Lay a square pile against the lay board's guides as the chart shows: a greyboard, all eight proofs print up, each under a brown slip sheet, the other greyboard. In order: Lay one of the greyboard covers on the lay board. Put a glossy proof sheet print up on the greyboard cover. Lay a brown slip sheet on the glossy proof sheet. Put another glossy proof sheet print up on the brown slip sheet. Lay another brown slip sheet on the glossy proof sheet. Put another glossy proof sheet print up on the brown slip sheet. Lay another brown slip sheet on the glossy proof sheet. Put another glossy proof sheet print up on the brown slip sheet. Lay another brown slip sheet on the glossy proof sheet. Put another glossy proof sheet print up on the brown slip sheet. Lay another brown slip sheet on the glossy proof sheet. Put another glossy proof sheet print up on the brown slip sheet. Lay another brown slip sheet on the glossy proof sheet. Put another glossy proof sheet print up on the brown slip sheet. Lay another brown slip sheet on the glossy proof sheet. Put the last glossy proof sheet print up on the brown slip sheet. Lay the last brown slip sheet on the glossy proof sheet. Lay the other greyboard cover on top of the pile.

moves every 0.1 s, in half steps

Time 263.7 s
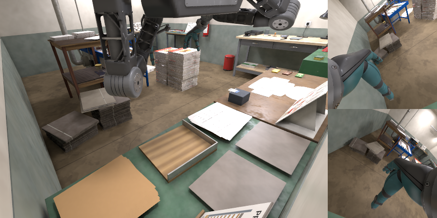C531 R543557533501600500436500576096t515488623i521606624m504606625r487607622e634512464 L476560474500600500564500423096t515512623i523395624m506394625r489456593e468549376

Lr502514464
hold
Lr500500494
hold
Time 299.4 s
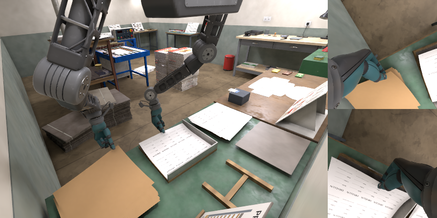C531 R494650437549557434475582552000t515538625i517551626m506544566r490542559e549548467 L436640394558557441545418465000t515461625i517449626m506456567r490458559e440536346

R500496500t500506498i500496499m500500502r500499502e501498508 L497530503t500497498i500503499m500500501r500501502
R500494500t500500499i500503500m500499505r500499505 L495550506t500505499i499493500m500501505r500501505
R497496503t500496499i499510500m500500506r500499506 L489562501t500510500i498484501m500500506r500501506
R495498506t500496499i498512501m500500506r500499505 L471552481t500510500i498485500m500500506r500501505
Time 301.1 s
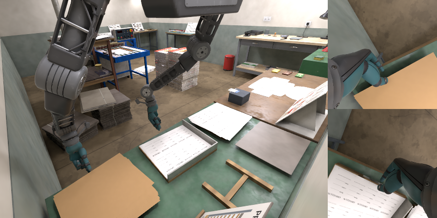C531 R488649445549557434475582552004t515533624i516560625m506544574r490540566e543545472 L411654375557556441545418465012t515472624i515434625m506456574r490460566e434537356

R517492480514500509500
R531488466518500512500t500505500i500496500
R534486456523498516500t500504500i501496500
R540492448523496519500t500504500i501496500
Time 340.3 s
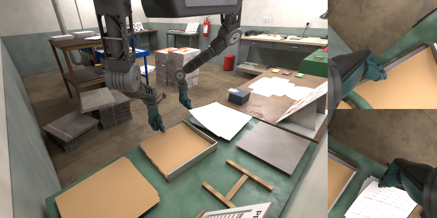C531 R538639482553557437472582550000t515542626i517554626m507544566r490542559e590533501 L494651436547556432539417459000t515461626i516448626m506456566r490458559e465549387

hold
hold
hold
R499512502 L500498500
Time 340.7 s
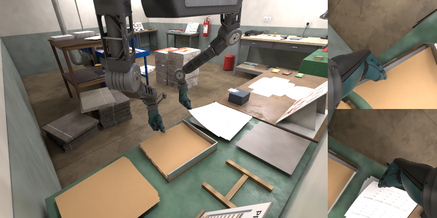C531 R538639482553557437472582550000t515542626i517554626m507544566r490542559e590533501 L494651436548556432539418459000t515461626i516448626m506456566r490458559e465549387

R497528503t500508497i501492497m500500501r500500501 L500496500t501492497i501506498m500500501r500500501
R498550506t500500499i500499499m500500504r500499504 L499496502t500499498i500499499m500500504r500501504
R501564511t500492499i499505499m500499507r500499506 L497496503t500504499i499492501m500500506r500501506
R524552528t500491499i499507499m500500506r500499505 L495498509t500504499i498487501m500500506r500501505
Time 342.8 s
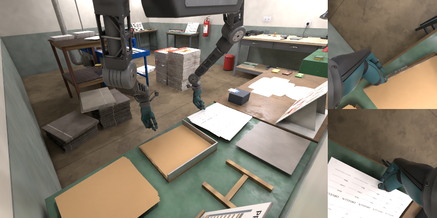C531 R564653501551556435474582551000t515539625i516557625m507544574r490540566e595531502 L481650442549556433540418460007t515469624i516438626m506456574r490460566e461548392

Rt500505500 L422500472501494498500e456498466
Rt500506500i500495500 L416500457500494500500e450496456
Rt500507499i500494499 L421502442500494500500
R501498498t500508499i501493499 L429504429500494500500
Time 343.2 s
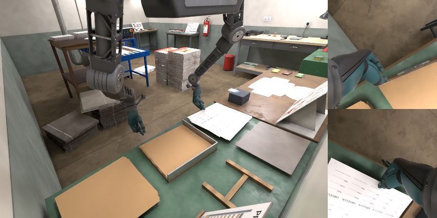C531 R564653501551556435474582551000t515540626i516556627m507544574r490540566e595531502 L465650432552557436542418461007t515469624i516438626m506456574r490460566e452547383

R503488497t501506498i501495498 L436506421500494500500
R503474497t501512497i502489497m500500498r500500498 L441508418500494500500
R504456498t501512496i502489497m500500497r500500497 L447510417
R507438495m500500497r500500497 L449510414500496500500
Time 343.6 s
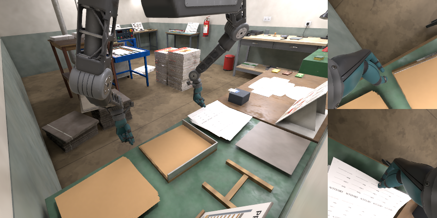C531 R564645501551557435474582551000t515540626i517554626m507544572r490540564e599527504 L452652414554557438543418463007t515469624i516438626m506456574r490460566e446545369

R509420489m500500497r500500497 L451510415
R514406483t500513496i501490497m500500497r500500497 L451510415
R522402474497500497500m500500497r500500497 L456508428
R527404468495500496500m500500497r500501498 L462506440
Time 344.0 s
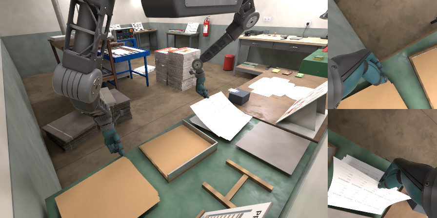C531 R568626496551556435475582551000t515539626i516553626m507544568r490541560e611514508 L442653397555557439543418463007t515469624i516438626m506456574r490460566e442541358

R532408459493500496500 L473504457
R535410454491502495500r500501499 L483502473
R538414448492502494500 L493502486
R539416444492500494500
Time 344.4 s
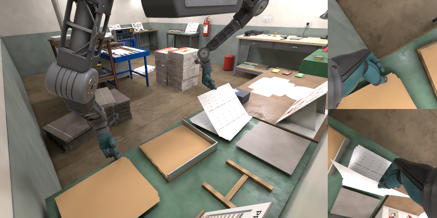C531 R575606486553552433477585548000t515539626i516553626m507544567r490542559e621499511 L439654391555557438543418463007t515469624i516438626m506456574r490460566e441539354

R537420440493500496500 L498500499
R530422439493500496500 L500500500
R508428437
R482436434
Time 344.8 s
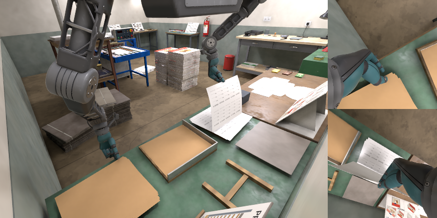C531 R579590473554549431479587545000t515539626i516553626m507544567r490542559e625485513 L439654391555557438543418463007t515469624i516438626m506456574r490460566e441539354

R458450429
R440464428
R428478427e477586487
R422490428
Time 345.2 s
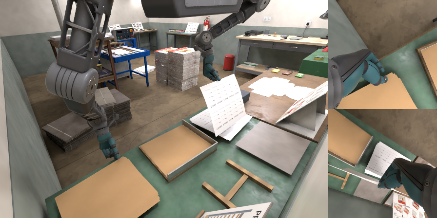C531 R566583457554548431479587545000t515539626i516553626m507544567r490542559e623494511 L439654391555557438543418463007t515469624i516438626m506456574r490460566e441539354

R418498430500500500500
R418500430
R417500431
R417500431
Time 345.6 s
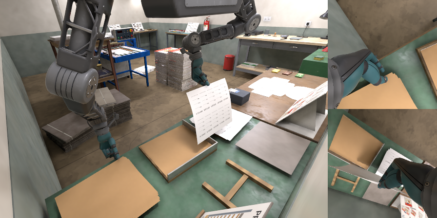C531 R549583441553548431479587545000t515539626i516553626m507544567r490542559e612519503 L439654391555557438543418463007t515469624i516438626m506456574r490460566e441539354

R418502433502500501500
R417502434
R416502436503502503500e412568453
R414502434
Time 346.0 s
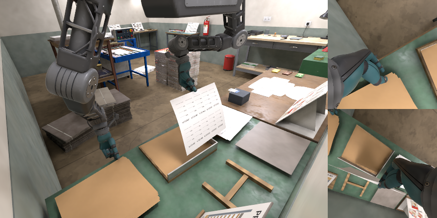C531 R530584427552550431479586547000t515539626i516553626m507544567r490542559e594537492 L439654391555557438543418463007t515469624i516438626m506456574r490460566e441539354

R414502437502500501500
R416502438502500501500
R420504447502500504500
R430504453
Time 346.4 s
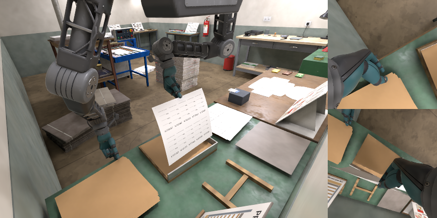C531 R513584414552552432477585547000t515539626i516553626m507544567r490542559e575546481 L439654391555557438543418463007t515469624i516438626m506456574r490460566e441539354

R450502466502500501500
R468502479
R484502492
R493500496
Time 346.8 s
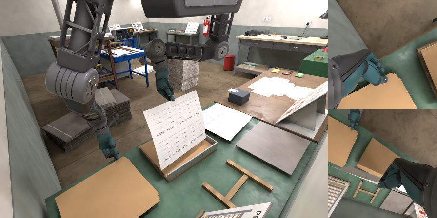C531 R506585410552552432477585548000t515539626i516553626m507544567r490542559e567548476 L439654391555557438543418463007t515469624i516438626m506456574r490460566e441539354

hold
hold
hold
hold
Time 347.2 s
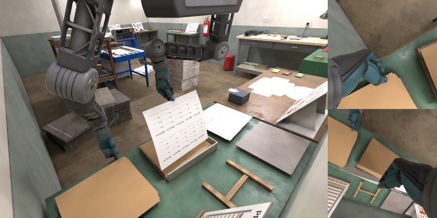C531 R506585410552552432477585548000t515539626i516553626m507544567r490542559e566548475 L439654391555557438543418463007t515469624i516438626m506456574r490460566e441539354

hold
hold
hold
hold
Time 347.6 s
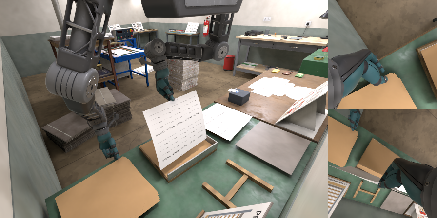C531 R506585410552552432477585548000t515539626i516553626m507544567r490542559e566548475 L439654391555557438543418463007t515469624i516438626m506456574r490460566e441539354

hold
hold
hold
hold
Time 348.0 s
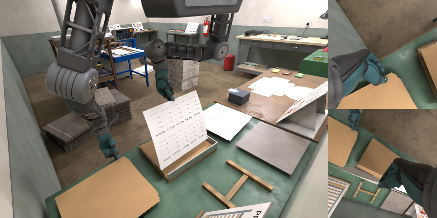C531 R506585410552552432477585548000t515539626i516553626m507544567r490542559e566548475 L439654391555557438543418463007t515469624i516438626m506456574r490460566e441539354

hold
hold
hold
hold
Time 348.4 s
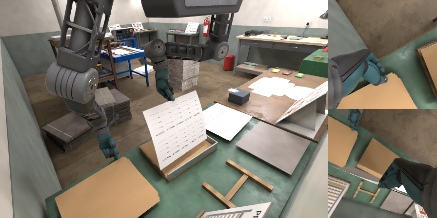C531 R506585410552552432477585548000t515539626i516553626m507544567r490542559e566548475 L439654391555557438543418463007t515469624i516438626m506456574r490460566e441539354

R503516500503500503500 L505500494t500495500i500505500
R504532501505500504500 L509500489
R515546504505500504500 L508500491t500495500i501506500
R521548509505500504500 Lt500495500i501506500
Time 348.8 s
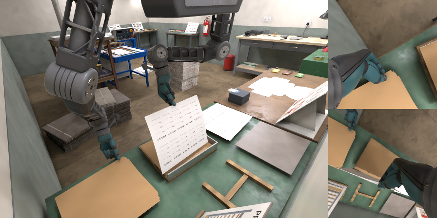C531 R509594411551556434475582551000t515539626i516553626m507544567r490542559e570547477 L440654390555557438543418463000t515463624i516444626m506456574r490460566e441539353

R527536514e528494520 Lt500496500i501506500
R529520519502502501500 Lt500495500i500505499
R523514522 Lt500495500i501507498
R513518521 Lt500493499
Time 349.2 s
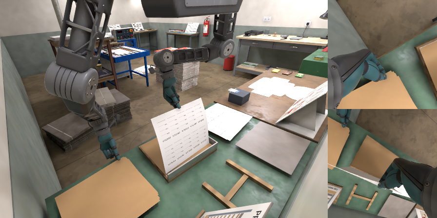C531 R514597415550557434475582551000t515539626i516553626m507544567r490542559e574546480 L440654390555557438543418463000t515461625i516447626m506456574r490460566e441539353

R486534533 L498498499t500493499
R459550547 L499494502t501495498i501505499
R446558556 L499484502t501491497i501509497m500500498r500500497
R446562559 L498472499m500500497
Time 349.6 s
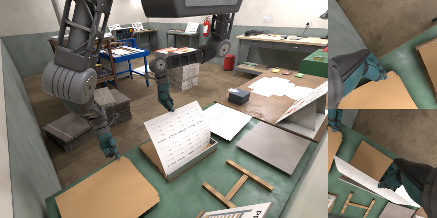C531 R505608425550556434475582551000t515539626i516553626m507544567r490542559e571546482 L440651390555557438543418463000t515461625i517448626m506456573r490460565e441538352

R451572556 L502462494m500500497r500500497
R456580547 L504458495t501488497i502508497m500500497r500500497
R467588537e456500497 L504458495m500500497r500500497e483478473
R473594532 L503464497m500500497
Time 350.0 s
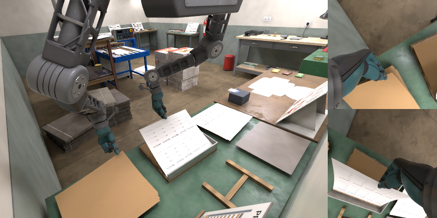C531 R497626435550556434475582551000t515539626i516553626m507544567r490542559e561546482 L441643389555557439544418463000t514463626i518451625m506456569r490460561e438534345

R480594528 L497476503t500486497i500507498m500500497r500499498
R489588517 L492488509t501485496
R494574511 L489494514
R499558504 L490498512i502509497
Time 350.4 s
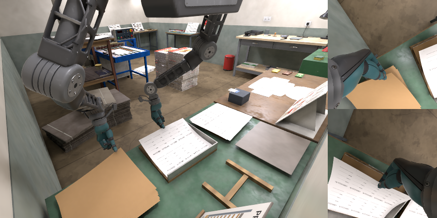C531 R494644438550556434475582551000t515539626i516553626m507544567r490542559e552546477 L439640391555557438543418463000t513462626i517449626m506456566r490459559e437533344

R503544500
R504532498
R504518498
hold
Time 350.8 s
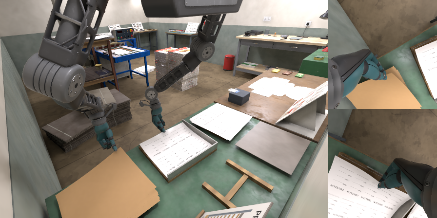C531 R495649438550556434475582551000t515539626i516553626m507544567r490542559e548546474 L439640392555557438543418463000t514462626i518449625m506456566r490459559e437533345

R501502498 L500500500
hold
hold
hold
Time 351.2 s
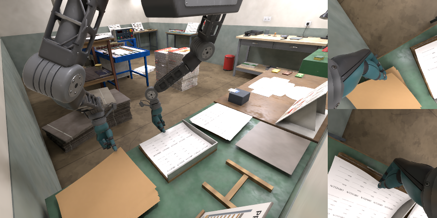C531 R495649438550557434475582551000t515539626i516553626m507544567r490542559e548546474 L439640392555557438543418463000t514462626i518449625m506456566r490459559e436533345

R501498498 L499514502
R501496498t500510497i501493498m500500501r500500501 L497530503t501489497i500506498m500500501
R502496501t500503498i500499499m500500504r500499504 L496550505t501496498i499498499m500500504r500501503
R500496503t500496499i499506500m500500506r500499506 L490562500t501504498i498489501m500500506r500501506
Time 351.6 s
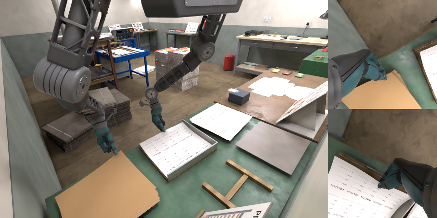C531 R495649438550557434475582551000t515539626i516553626m507544569r490541562e549546474 L438648392555556438543418463000t514463626i517449625m506456569r490459561e438536350

R495498506t500494498i499510500m500500506r500499505 L468550482t501505498i498486501m500500506
R491500511t500494498i499512500r500499503 L448530460t501506499i498485501r500500504
R483500517t500496499i500505498 L432512438i499495499
R481500523t500499500i500500499r500500501 L428504433502498501500t500501500i500500499
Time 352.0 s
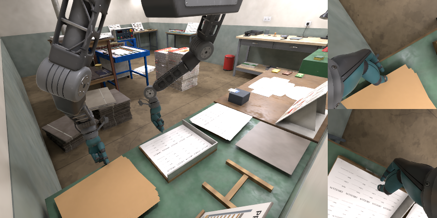C531 R493649441550556434475582551005t515533624i516562625m507544574r490540566e547546475 L426654383555556438543418463006t515468624i515437626m507456574r490460566e437537353

R480500525 L437500435500496500500
R482498522 L448500444
R490500515 L463500459500498500500i500501500
R495500509 L478500474
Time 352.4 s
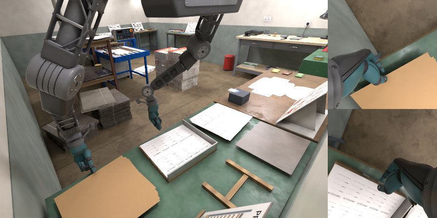C531 R489649445550556434475582551004t515533624i516561625m507544574r490540566e543545476 L416654372556556439544418464005t515468624i515438626m507456574r490460566e433534351

R496500505 L490500484
L495500493
hold
hold
hold
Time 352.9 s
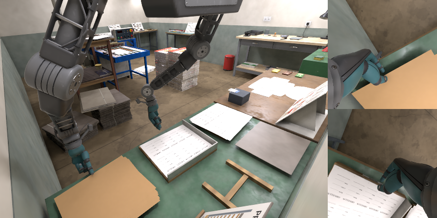C531 R489649446550556434475582551004t515533624i516561625m507544574r490540566e543544476 L415654370556556439544418465005t515468624i515439626m507456574r490460566e433534350

R508500512500498500500t500498500i500502500 L502500491500498500500t500495500i501506500
R521500525 L504500483502496501500
R538500542500498500500e538502536 Lt500495500i501507500
R552500553500496500500 Lt500496500i501506499
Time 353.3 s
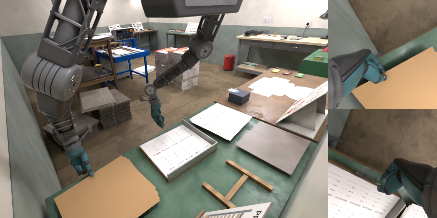C531 R495649452551557435474582551006t515531624i516562625m507544574r490540566e547545480 L416654368557557441545418465000t515463624i516445626m507456574r490460566e433533348

R567500566500496500500 Lt500496500i501507499
R580502566500496500500 Lt500495500i501506499
R588508563500494500500 Lt500494500
R592514558 L501498498t500495499i500504499
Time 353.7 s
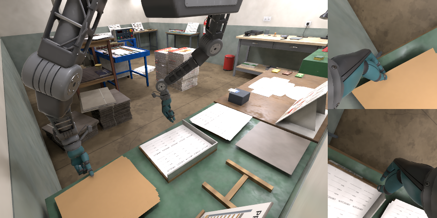C531 R512649466553557437472582550007t515531624i516562625m507544574r490540566e562544489 L416654368557557441545418465000t515463626i517447626m507456574r490460566e433533348

R596516550498496499500e567486532 L503486497t500490496i501509497m500500498r500500498
R597516546e564482529 L503472497m500500497r500500497
R588512541500498500500 L502452494t501490497m500500497r500500497
R576508534 L505432491m500500497r500500497
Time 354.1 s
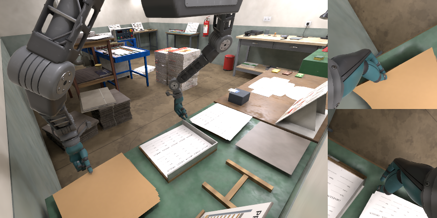C531 R532652476554557438471582549007t515531624i516562625m507544574r490540566e576541495 L417646367557557441545418465000t515462625i517449626m507456571r490460563e432529342

R555506525 L510412485498500499500m500500497r500500497
R534504515 L517400480m500500497r500500497
R515502507 L524396471497498497500m500500497r500499498e463408438
R506500502 L533398463495498493500
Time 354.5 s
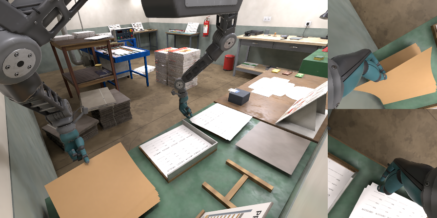C531 R538653479554557438471582549007t515531624i516562625m507544574r490540566e582539496 L421625363557556440545417466000t515462625i517448626m507456567r490459560e427513328

R502500501 L541406456494500492500r500499499
L549414450494500492500
L557422443492500494500
L563430446492500494500
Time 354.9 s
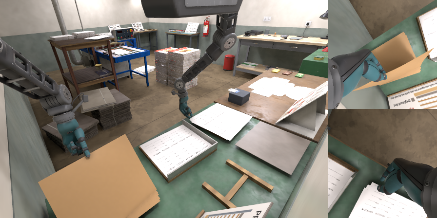C531 R539653479554557438471582549007t515531624i516562625m507544574r490540566e582539496 L432606352559551437541414469000t515462625i516448626m507456566r490458559e416488322

L570434465495500493500
L573436487498502496500e438418560
L581444515498506499500e473466527
L586456540498510499500
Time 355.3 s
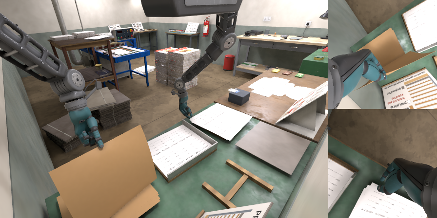C531 R538653479554557438471582549007t515531624i516562625m507544574r490540566e582538496 L449593352558549435538413469000t515462625i516448626m507456566r490458559e404471332

L591472559498510499500
L587484567498510499500
L586496571500508500500
L584500574500506500500
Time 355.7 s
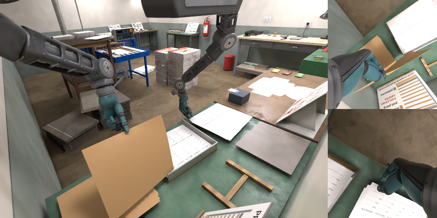C531 R539653479555557438471582549007t515531624i516562625m507544574r490540566e582539496 L468590366554549431536413467000t515462625i516448626m507456566r490458559e419491321

L584500577500506500500
L583502579502506501500
L582502580
L579504580502504501500
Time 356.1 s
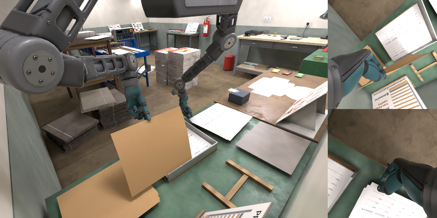C531 R539653479555557438471582549007t515531624i516562625m507544574r490540566e582539496 L485591384552549430536413465000t515462625i516448626m507456566r490458559e438518324

L578506582502504501500
L575508582504502501500
L569508577504502501500
L558508568
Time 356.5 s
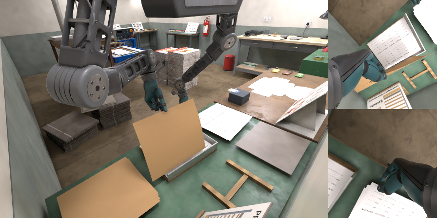C531 R539653479555557438471582549007t515531624i516562625m507544574r490540566e582539496 L501593401549551430536414463000t515462625i516448626m507456566r490458559e453536339

L542506553502500501500
L526504534
L513502516
L505502507
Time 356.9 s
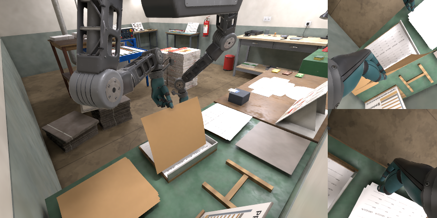C531 R539653479555557438471582549007t515531624i516562625m507544574r490540566e582539496 L506593408549552430536415462000t515462625i516448626m507456566r490458559e459542347

hold
hold
hold
hold
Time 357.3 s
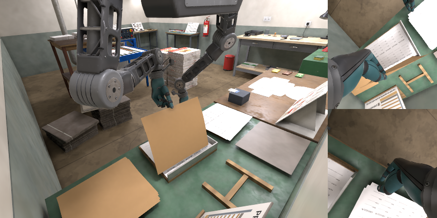C531 R539653479555557438471582549007t515531624i516562625m507544574r490540566e582539496 L506594408549552430536415462000t515462625i516448626m507456566r490458559e459542347

hold
hold
hold
hold
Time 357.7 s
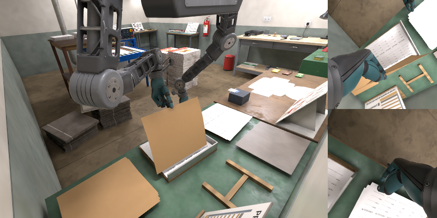C531 R539653479555557438471582549007t515531624i516562625m507544574r490540566e582539496 L506594408549552430536415462000t515462625i516448626m507456566r490458559e459542347

hold
hold
hold
hold
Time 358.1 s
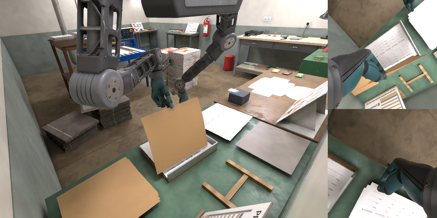C531 R539653479555557438471582549007t515531624i516562625m507544574r490540566e582539496 L506594408549552430536415462000t515462625i516448626m507456566r490458559e459542347

hold
hold
hold
hold
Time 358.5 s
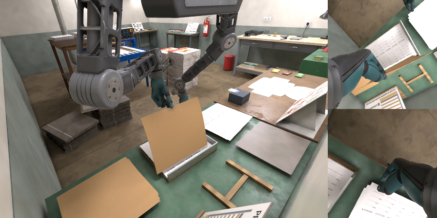C531 R539653479555557438471582549007t515531624i516562625m507544574r490540566e582539496 L506594408549552430536415462000t515462625i516448626m507456566r490458559e459542347

hold
hold
hold
hold
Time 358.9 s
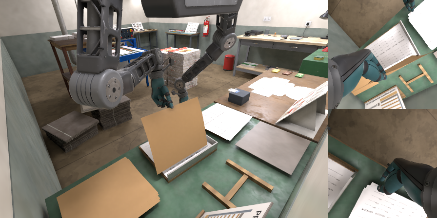C531 R539653479555557438471582549007t515531624i516562625m507544574r490540566e582539496 L506594408549552430536415462000t515462625i516448626m507456566r490458559e459542347

hold
hold
R506500492t500504500i500496500 L509506505505500504500
R511500486 L519514508508500506500
R512500489t500504500i500495500 L531514513506500505500
